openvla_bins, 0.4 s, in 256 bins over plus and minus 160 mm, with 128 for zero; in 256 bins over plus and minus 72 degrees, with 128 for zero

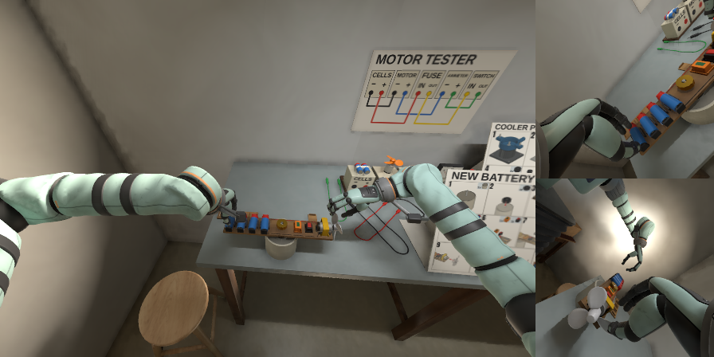R 199 97 543, -41 63 66, -91 -29 -29, 29, tips 13 19 105, 17 60 105, 4 60 106. L -100 100 510, 1 77 64, -11 63 -77, 22, tips 13 -22 104, 18 -57 105, 3 -57 105. Base. Camera 1397, -1 -77 -64

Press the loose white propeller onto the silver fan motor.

122 127 120 124 137 122 220 128 118 128 128 139 128 128 139 128 128 128 128 128 128 128 71 128 128 128 128 128 128 128 128 128 128 128 128
